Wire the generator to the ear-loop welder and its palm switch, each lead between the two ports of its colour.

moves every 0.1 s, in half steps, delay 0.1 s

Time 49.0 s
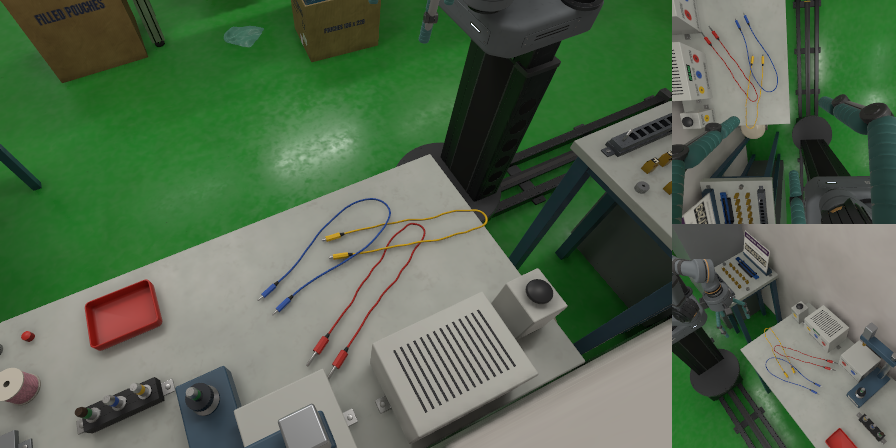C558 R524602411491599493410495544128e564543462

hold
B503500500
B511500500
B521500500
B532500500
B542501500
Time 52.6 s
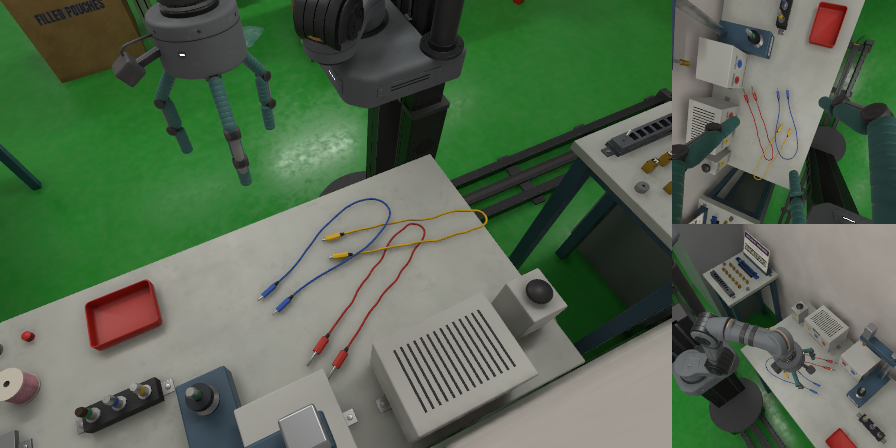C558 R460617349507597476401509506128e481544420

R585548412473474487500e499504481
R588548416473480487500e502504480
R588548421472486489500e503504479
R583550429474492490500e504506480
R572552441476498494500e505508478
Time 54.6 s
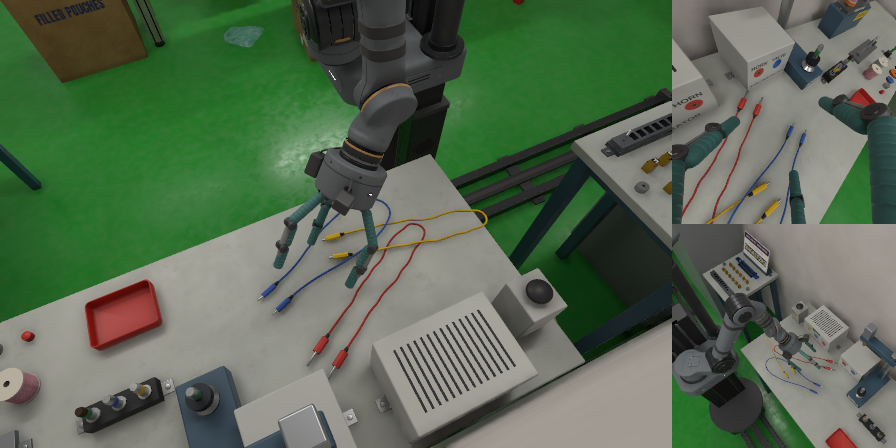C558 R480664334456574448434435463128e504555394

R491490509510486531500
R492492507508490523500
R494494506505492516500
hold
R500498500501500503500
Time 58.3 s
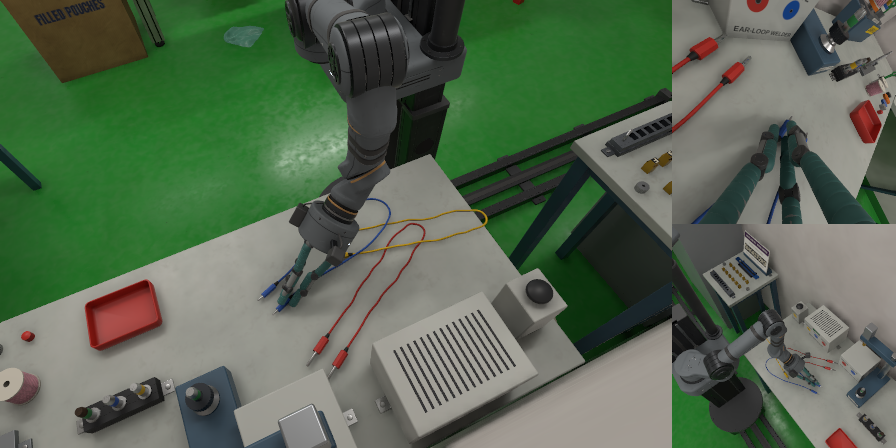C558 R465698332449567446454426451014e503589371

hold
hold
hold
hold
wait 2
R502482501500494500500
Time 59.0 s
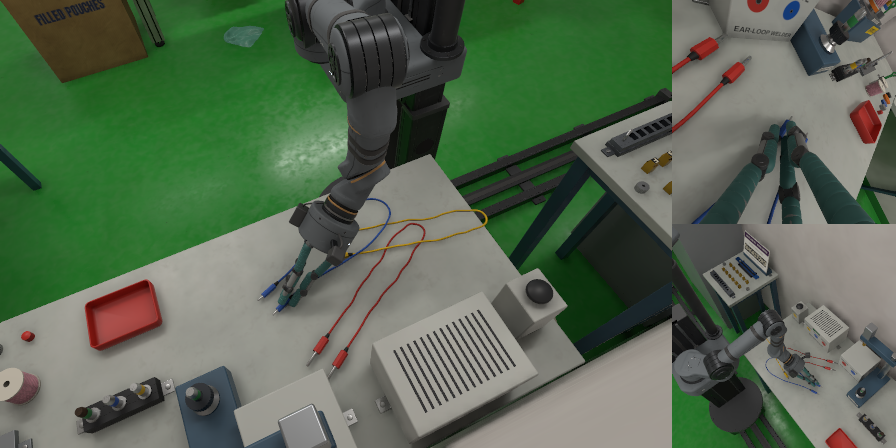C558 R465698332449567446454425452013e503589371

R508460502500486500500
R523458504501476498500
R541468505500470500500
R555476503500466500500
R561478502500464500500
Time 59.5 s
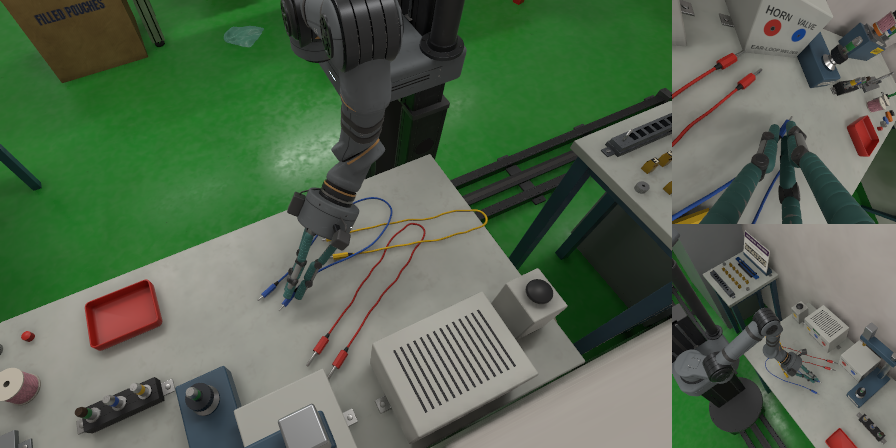C558 R472689333460567437464426444013e502580377

R560482499500464500500e500480532
R557484500500464500500e492482539
R557486500500464500500e489484535
R558488498501464498500e483484530
R558490495501464498500
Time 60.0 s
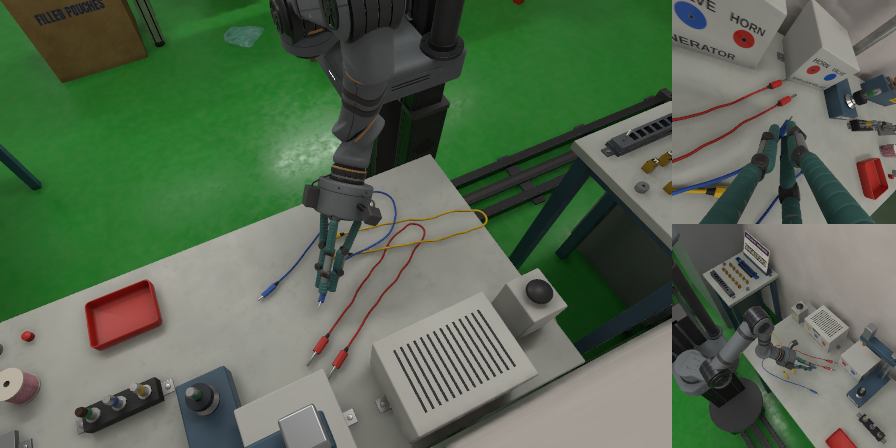C558 R488685333483567427485425435013e501576385

R555492496500464500500
R555492496500464500500
R555494496500464500500
R551496494501464498500
R552496492501464498500
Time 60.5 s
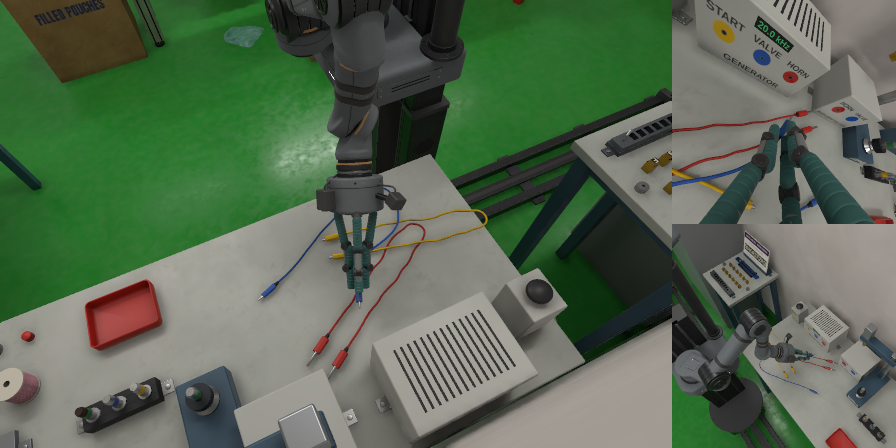C558 R503683332507567426507426434013e497574387

R558498491501464498500
R563500489500466500500e482502515
R555502487500472500500
R542500487500480500500
R529502482501488498500
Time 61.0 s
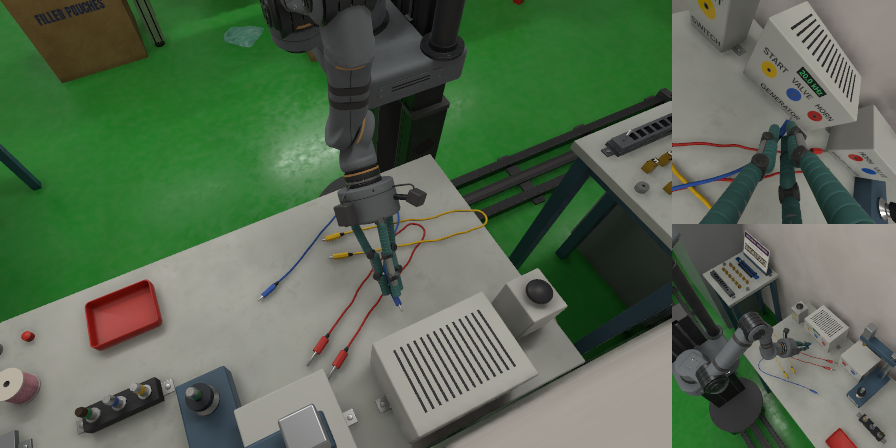C558 R518682330528567431526426438013e494575388

R519504478
R508504486
R501500494
hold
R501500498
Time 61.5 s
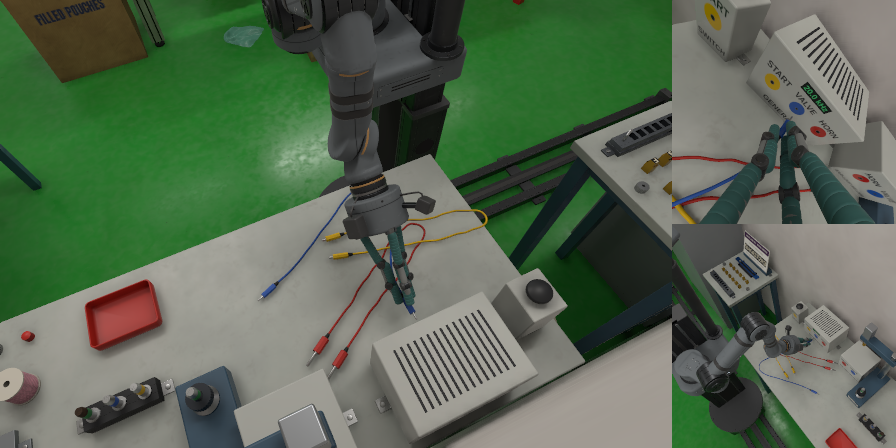C558 R521683326531567433528426439013e494576386

hold
hold
hold
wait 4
R507498492
R513496484
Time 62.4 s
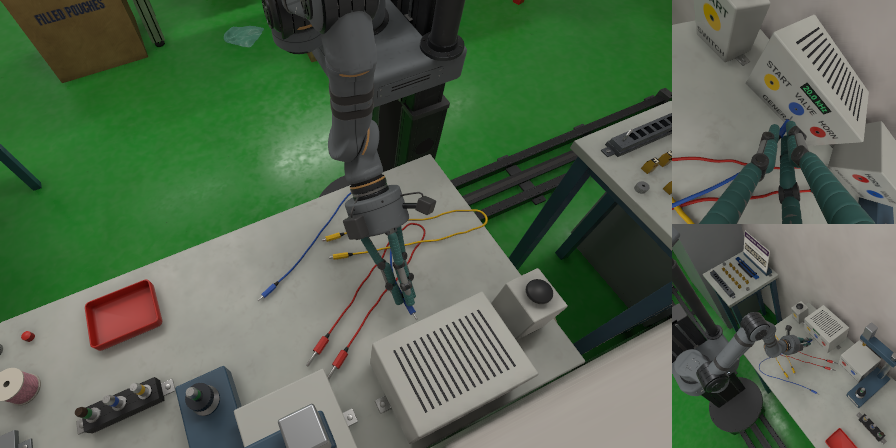C558 R522683325531567433528426439013e494576386

R511496484
R506498485
R504500489
R504500489
R504500489
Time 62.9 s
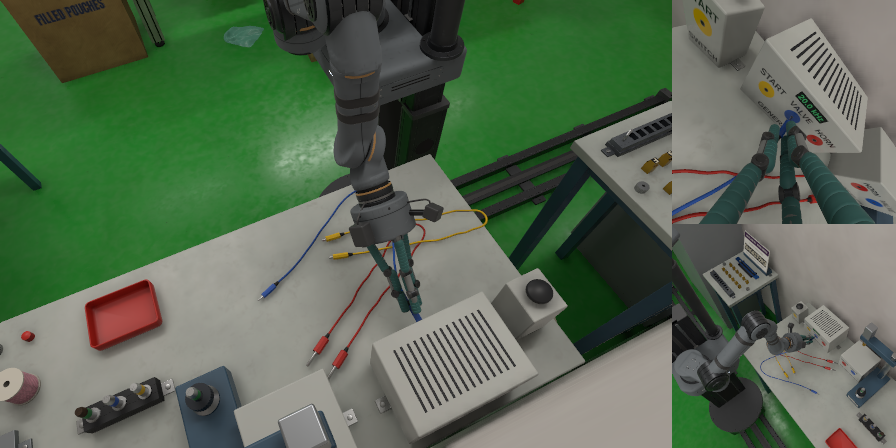C558 R524683322531567433528426439013e495576385

R506500490
R505498491
hold
hold
hold
R507498483
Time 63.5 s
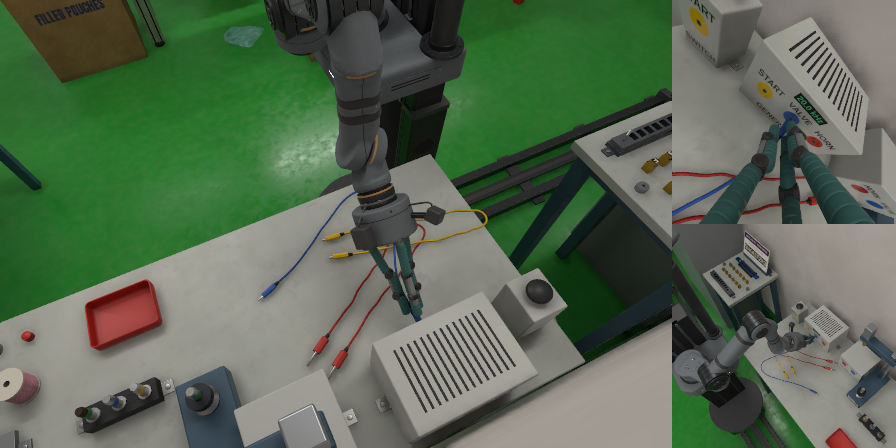C558 R524683321531568433528427438013e496576385

R512496475
R514496471
R517494466
R517494466494500499500
hold
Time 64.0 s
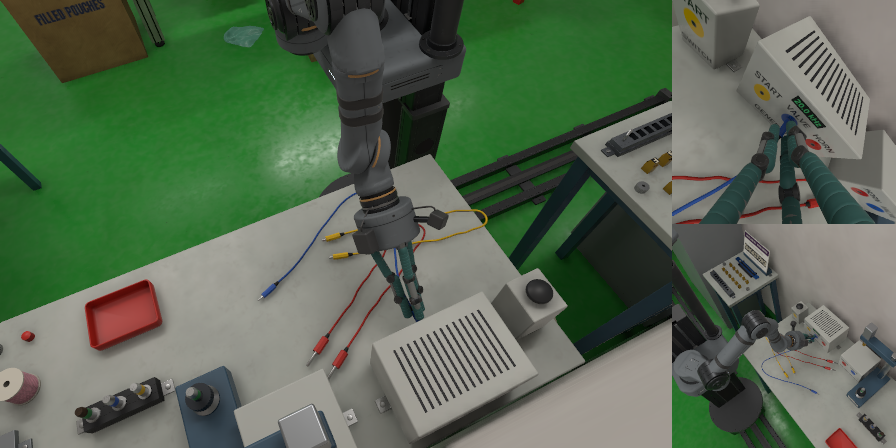C558 R525683319530570435528428436014e496576384

hold
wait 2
R512494475
R511494481
R506496490
R502496497
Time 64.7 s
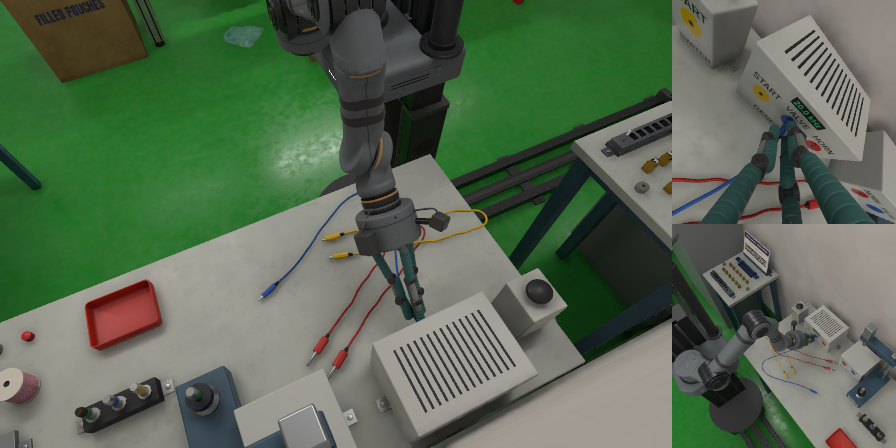C558 R525683319530569434528428437013e496576384

R501498503
R500498504
hold
hold
hold
R500498504500500500510
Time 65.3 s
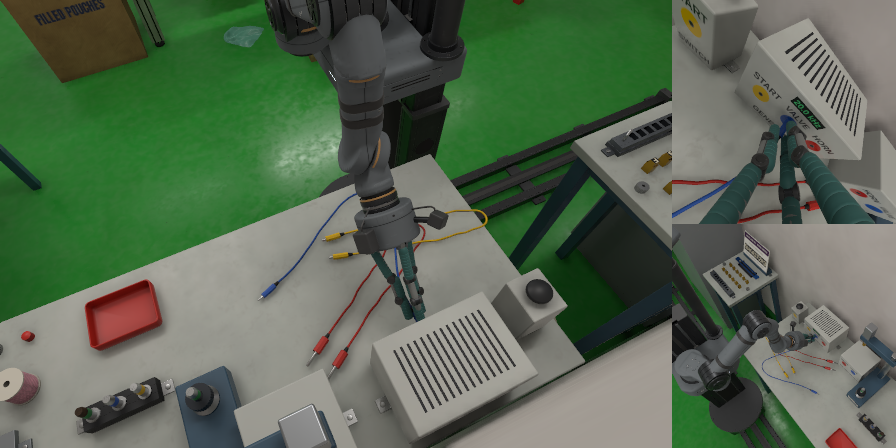C558 R525683319530567432528426439013e496577384

hold
hold
hold
hold
hold
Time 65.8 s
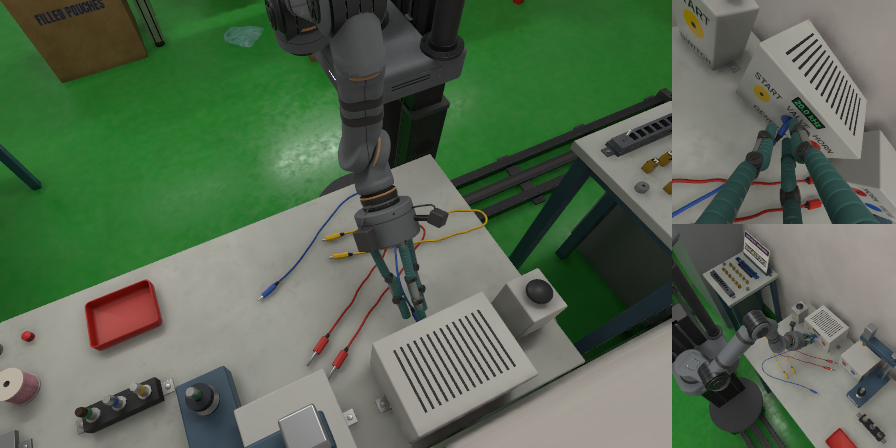C558 R525683319530567432528426439023e496576385

R493480512500504500500
R489462524500512500500
R486462529500520500500
R486476529500526500500
R486488524500532500500
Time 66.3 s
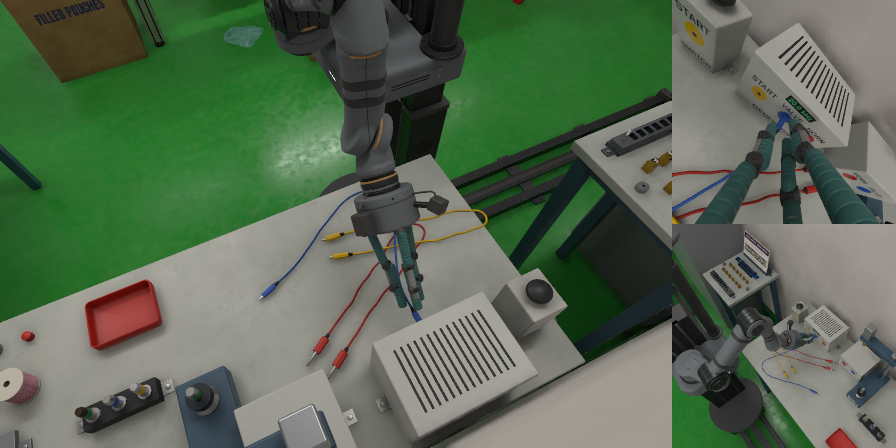C558 R522676324523567429521426436023e499569391

R486496522500536500500
R486502522502538501500
R486504522502538501500
R486504522500538500500
R484504521499538502500
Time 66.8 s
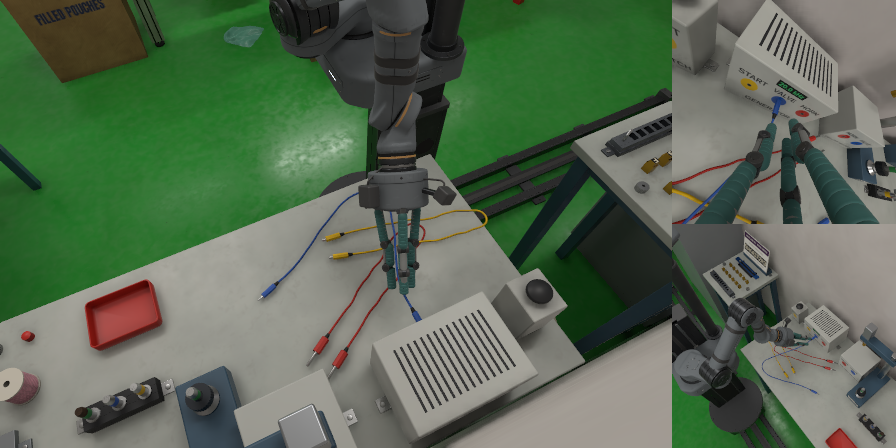C558 R518675330500568426498426432023e512568395

R484504521499538502500
R484504521502540501500
R484504521502540501500
R486504522500538500500
R486504522499538502500
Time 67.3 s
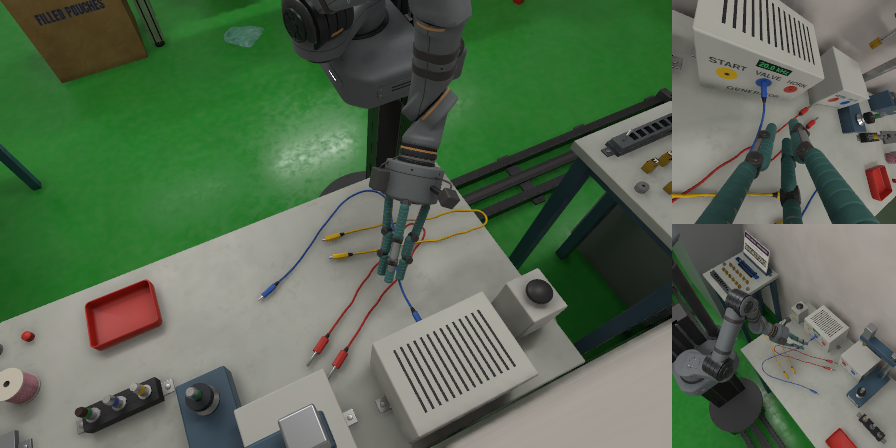C558 R514676336474568432475427437023e525568396

R484502521499538502500
R484504521500538500500
R484504521502538501500
R484504521502538501500
R484504521500538500540
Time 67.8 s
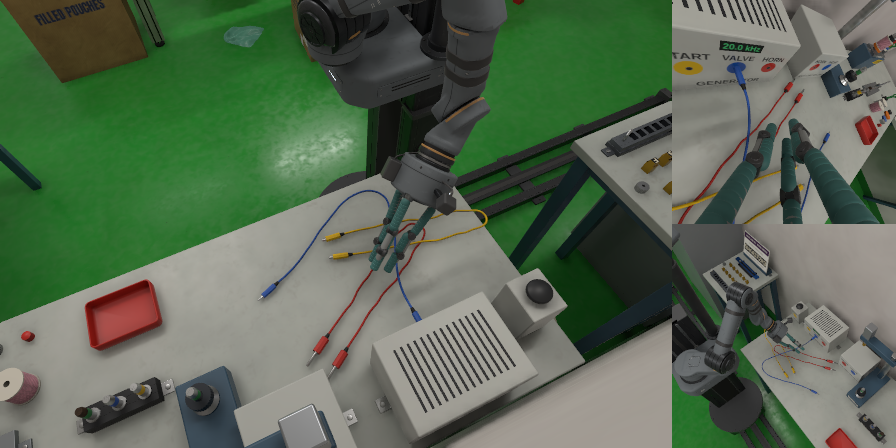C558 R509677342452568445455427449023e534570393

R484502521500538500540
R484502521500538500540
R484504521500536500500
R482504520500536500500
R482502520502538501500
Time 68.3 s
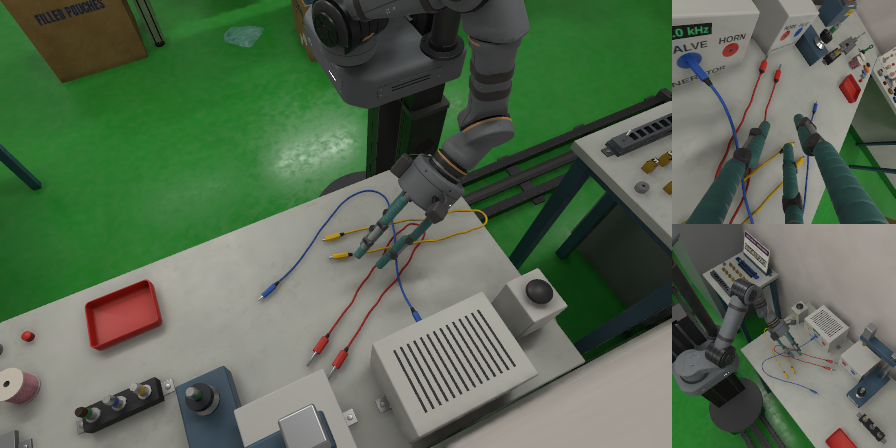C558 R505678347436569465439427468053e537572388

R484504521502536501500
R487504516500530500500
R489502512499522502500
R492500510500514500500
R495500504500510500500
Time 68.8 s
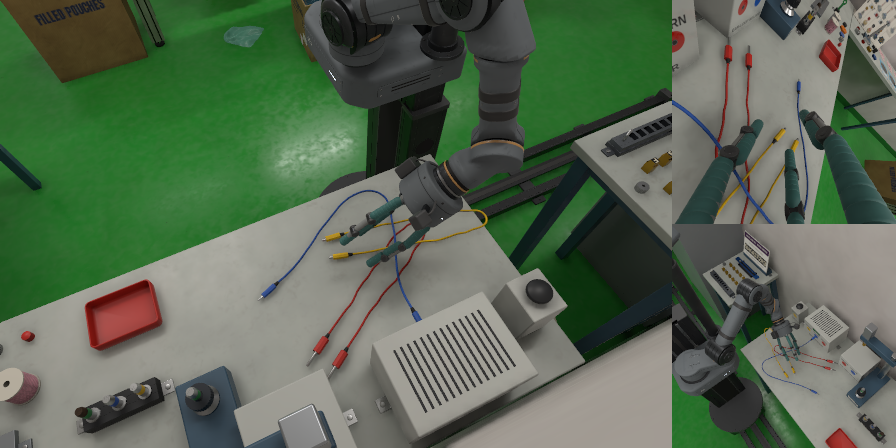C558 R501679352429568484433427485065e538575384

R497500501
hold
hold
hold
R488520509500502500460
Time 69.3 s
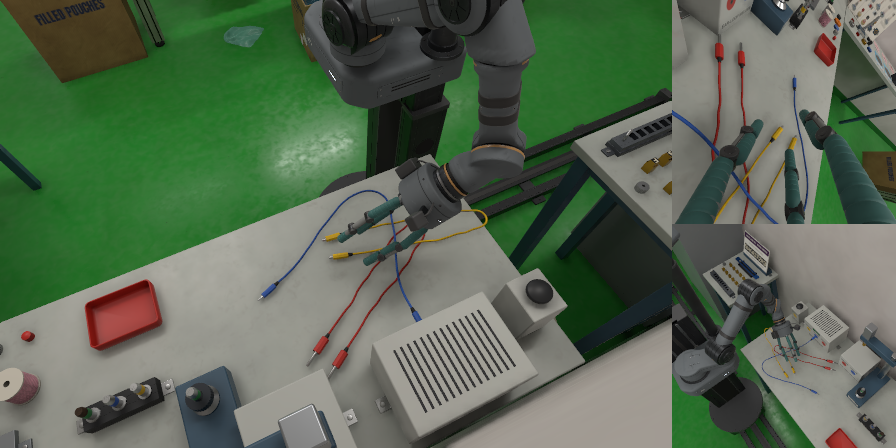C558 R501679352428568486433427487065e538575383

R478542520500506500500
R472556521500508500500
R477558517500506500500
R485554510
R494546503
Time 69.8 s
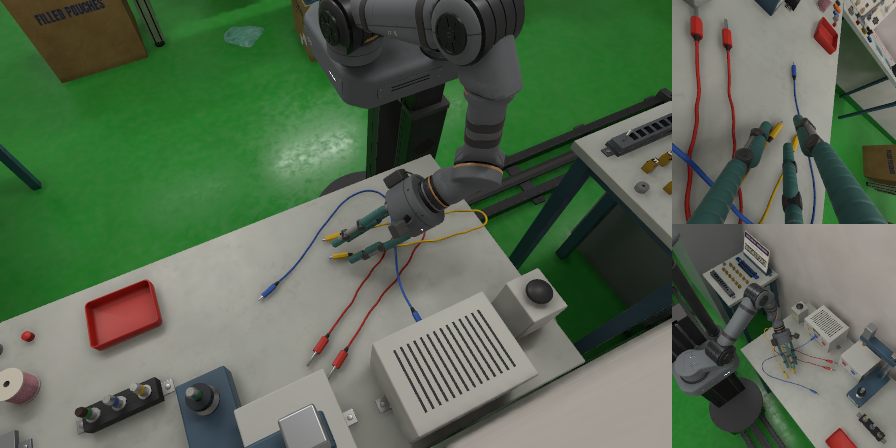C558 R495692356427568490433427490033e538586378

R497532501
R500520500
R500510500
hold
R500504500
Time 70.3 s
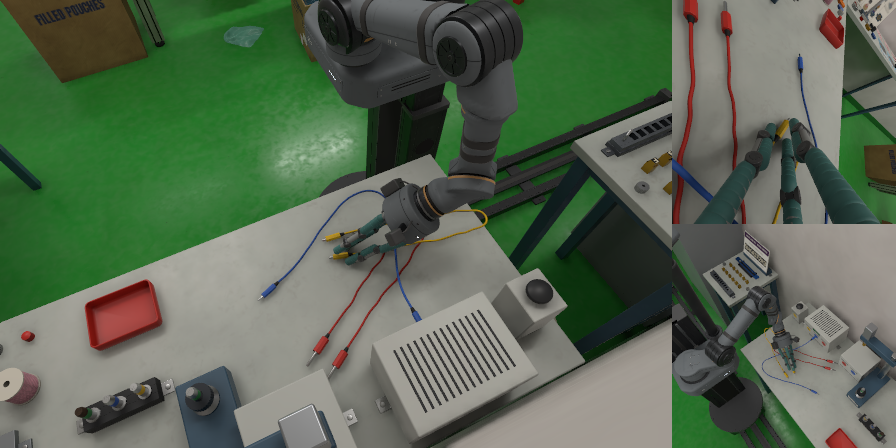C558 R495697356427568490433427490025e539590377

hold
R500504500501502498475
R502506501
R504506500
R503506504500500500500
R499504502
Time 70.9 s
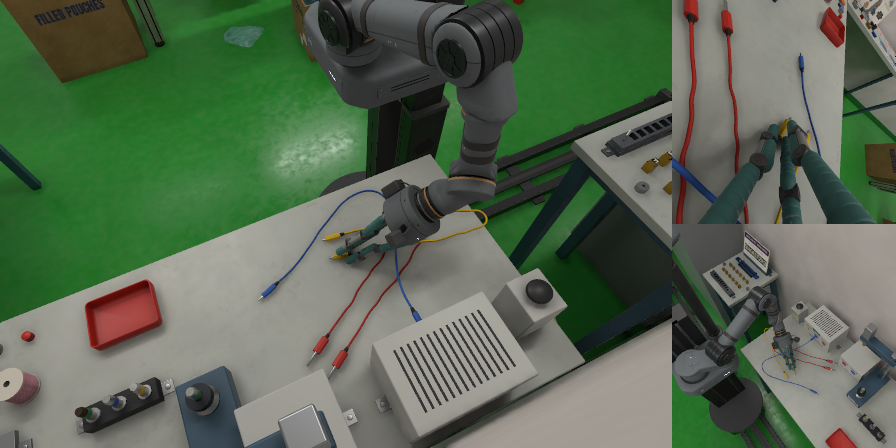C558 R495698356427568490433427491016e539590376

hold
hold
hold
hold
hold
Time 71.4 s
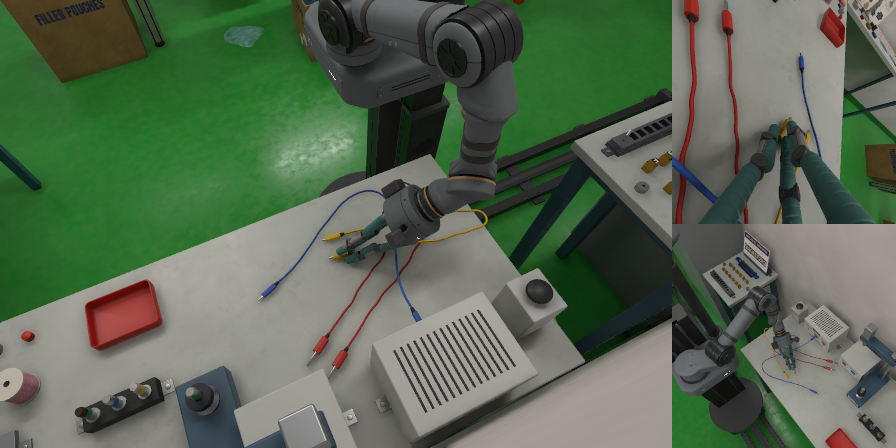C558 R495698356428568490432427491015e539590376

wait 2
R503480504501490498500
R510456508501478498500
R526446507500470500500
R541452505499466502500
R553456500501464503500
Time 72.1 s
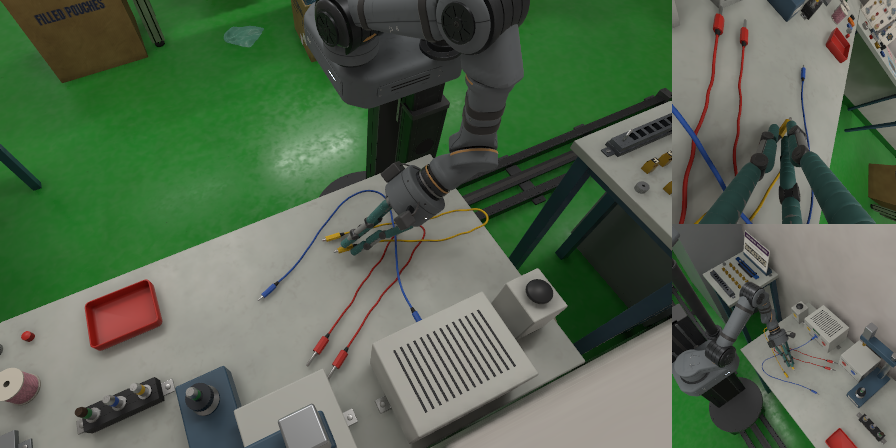C558 R500688357432569475435428477015e541580386

R558458498501464503500
R558464498500464500500
R558470498500462500500
R554478498500462500500
R549484498500464500500
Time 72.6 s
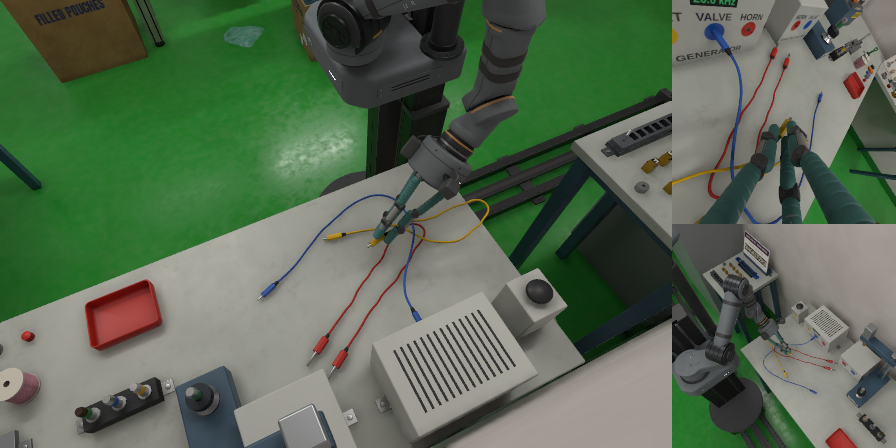C558 R516679357445569453448427456015e546570399

R546490496500464500500
R546494496500464500500
R548496497500462500500
R548498497500462500500
R547500494500462500500
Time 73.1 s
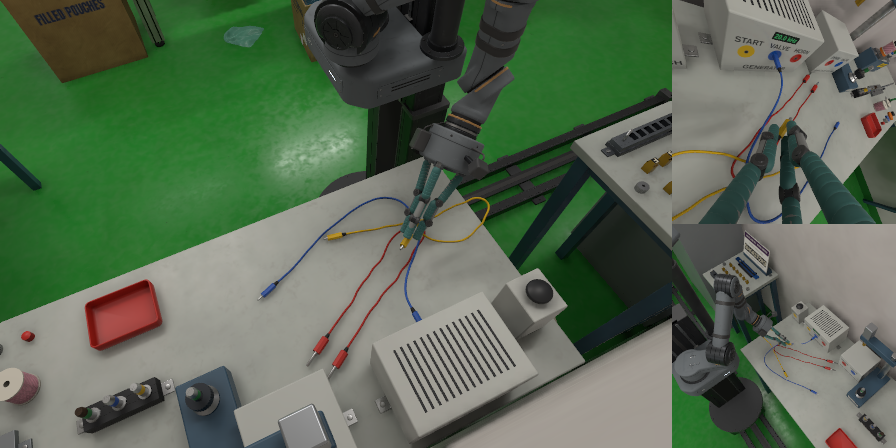C558 R528677356464568436466427441015e547568407

R545500493502462501500e478498520
R546500491501464498500
R546500491501462498500
R546502491500462500500e470500509
R546502491500462500500e464502507
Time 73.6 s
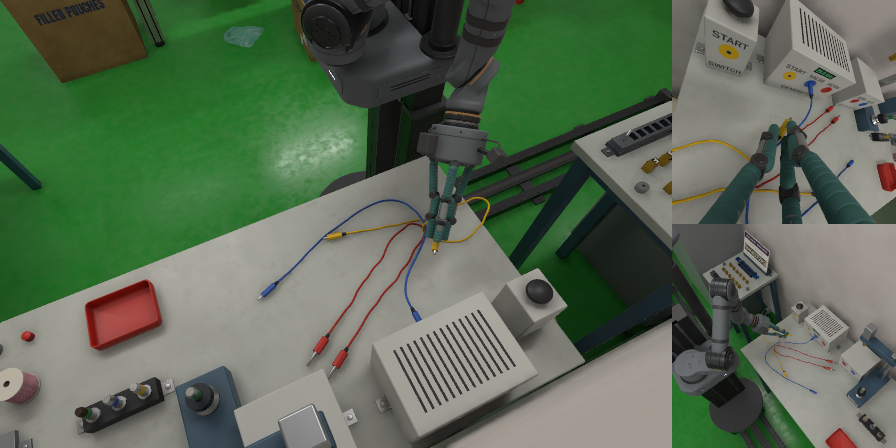C558 R541677354488568428489427433015e542568411

R543502489501462498500
R541502488501462498500
R539504487501462498500
R539506487500464500500
R546512487500464500500
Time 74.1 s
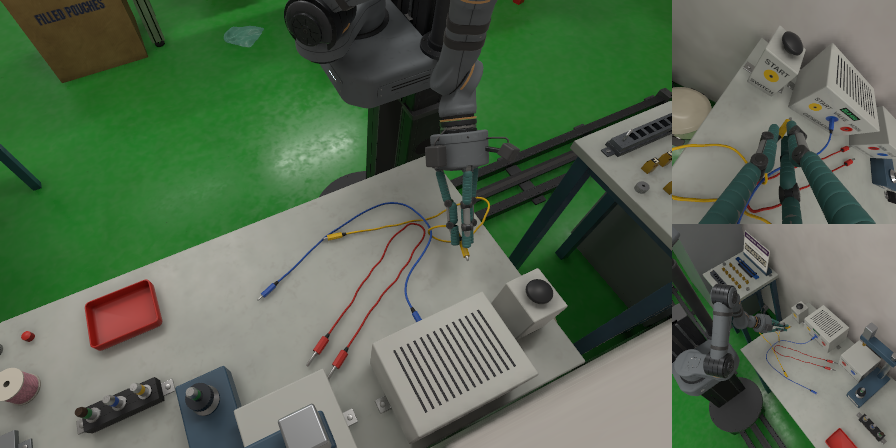C558 R552678352513568428513427433015e534570409

R558518482501466498500
R555520480501470498500
R544518479501476498500
R529512477501486498500
R517506477
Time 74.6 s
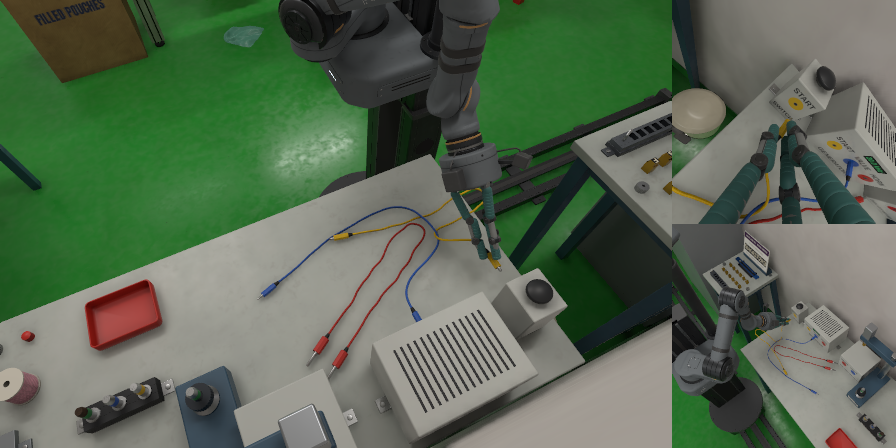C558 R565683346530568433528427438015e532574403

R509504484
R504502493
hold
hold
hold
hold
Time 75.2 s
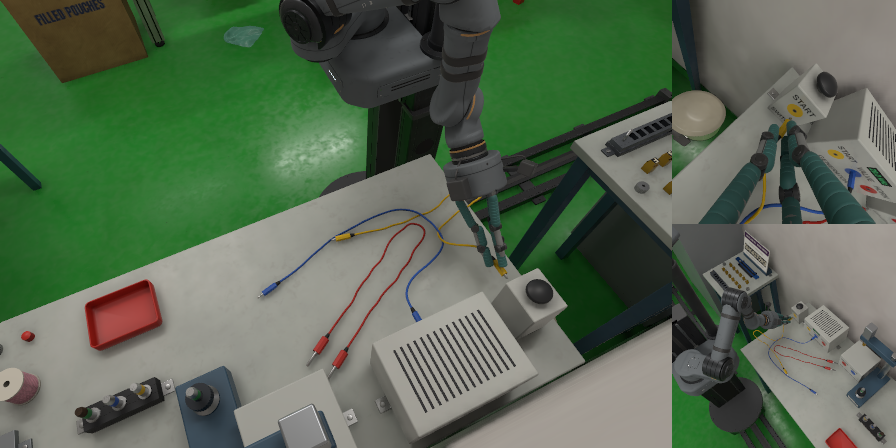C558 R566683344530568434528427438015e532575401

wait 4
R501500498
R506496494
R510494490
R511496488
R507500488
R504500489
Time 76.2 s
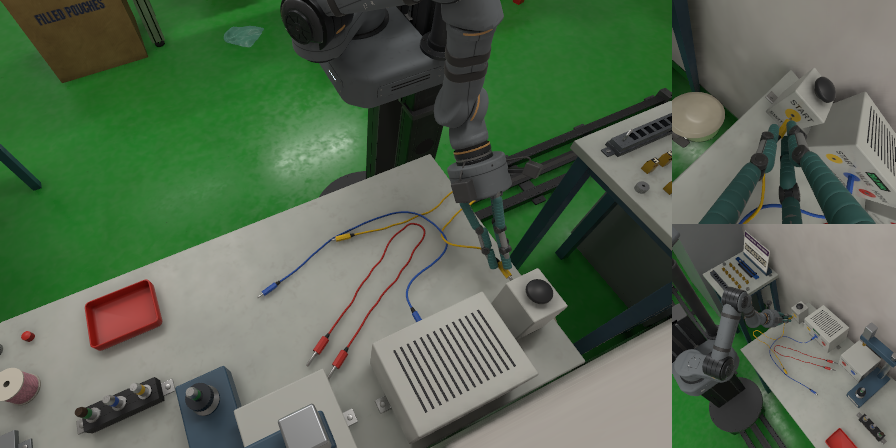C558 R568682342530568434528427437015e532575400

R504500489
R504500489
R505500487
hold
hold
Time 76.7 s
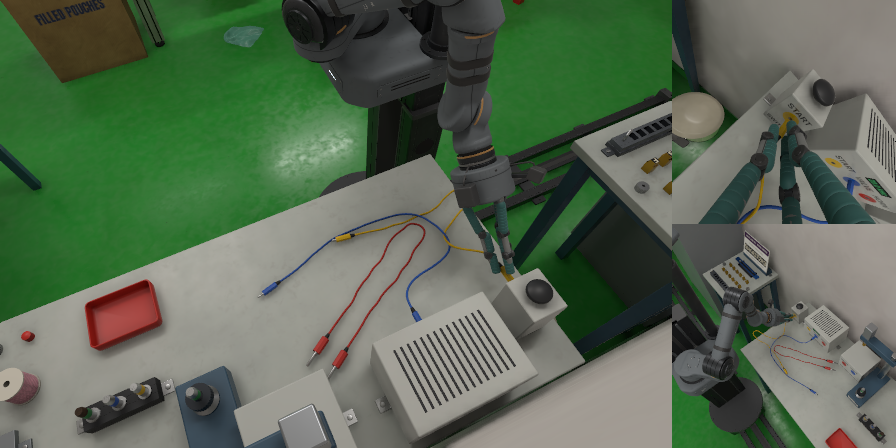C558 R568683340530569434528428437015e532575399

hold
hold
R509496484
R511494476
R514494471
R516494468
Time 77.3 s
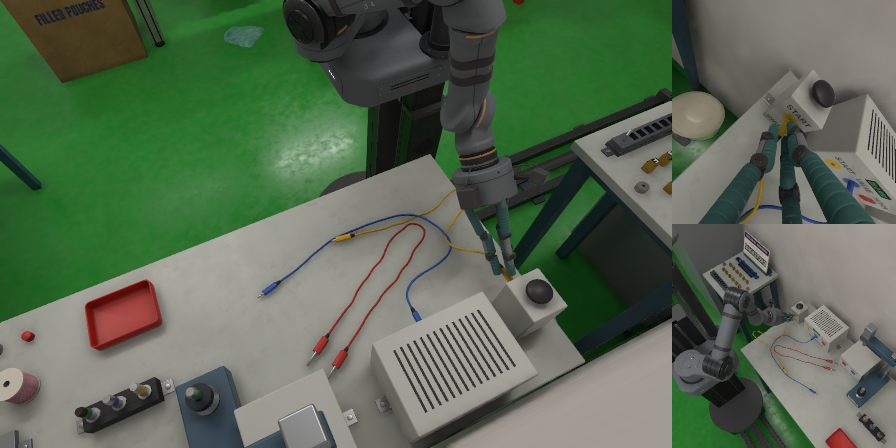C558 R569682339529570435529429436015e532575398

R513496473
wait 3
R513494473
R512494475
R508496482
R506496490
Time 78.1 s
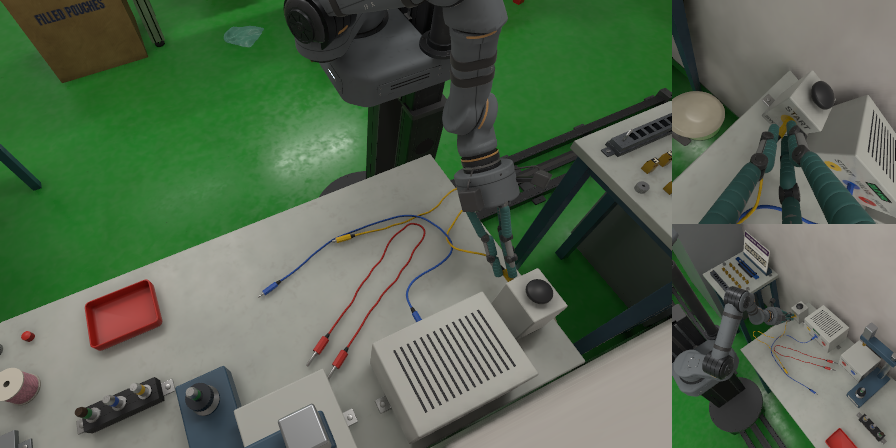C558 R569683339529571436529429435015e532575398

R502496497
R499498502
hold
hold
hold
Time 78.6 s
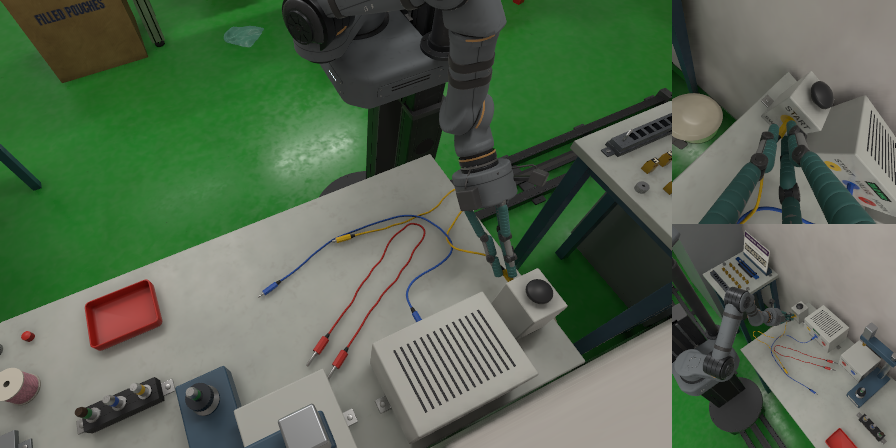C558 R569683339530569434528427437015e532576398

R499498502499500502510
hold
hold
R499500502
hold
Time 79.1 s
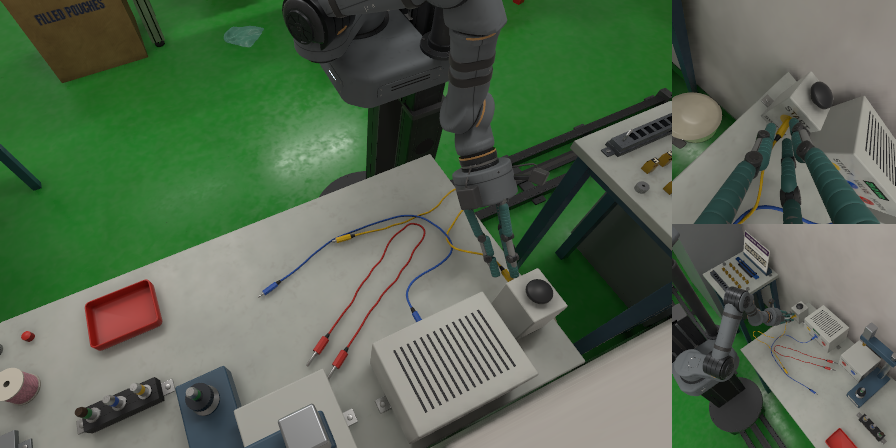C558 R569682339530569434529427438025e532575399

hold
R495480513501506498500
R489460524501512498500
R477460529500518500500
R468474525499526502500
R459490521499534502500
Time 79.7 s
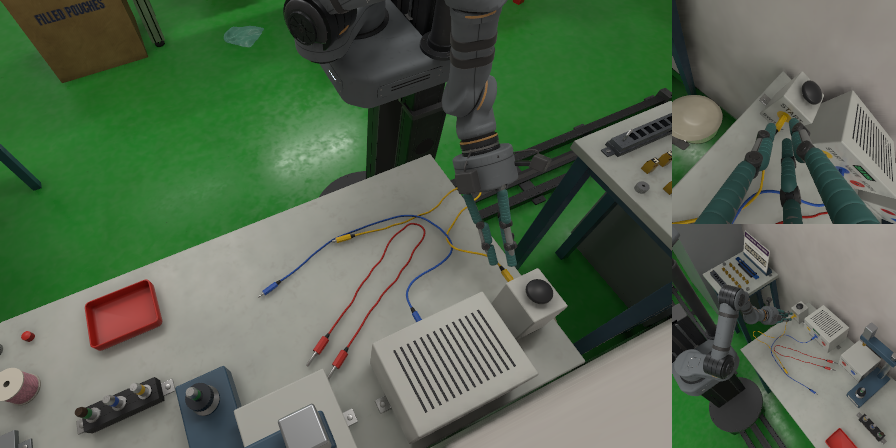C558 R565676344523569431521427435025e533568405

R451500518500538500500
R449504517500538500500
R449504517499538502500
R449504517499540502500
R449504517500540500500e535500503
